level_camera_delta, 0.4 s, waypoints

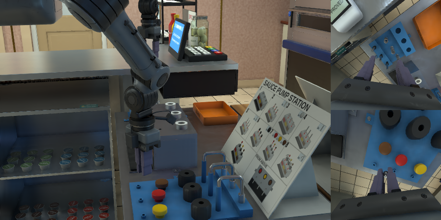R -67 482 968, 1 100 0, 63 0 -78, 13. L -74 287 1680, 0 100 0, 81 0 -59, 55. Base. Camera 561, -1 31 95, 100 2 0

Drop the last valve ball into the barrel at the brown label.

R565433632500500501497 L500500500 B500500500
